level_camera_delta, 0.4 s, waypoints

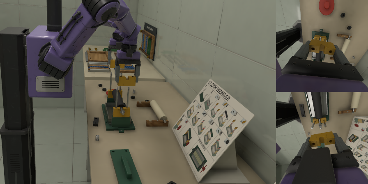R -20 354 1211, 0 100 -1, 97 0 25, 75. L -80 353 1512, 0 100 1, 99 0 13, 75. Base. Camera 605, 3 32 95, 100 -8 0

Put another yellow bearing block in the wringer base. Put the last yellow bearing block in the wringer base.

R486507525501507500490 L499507470499493500490 B500500500
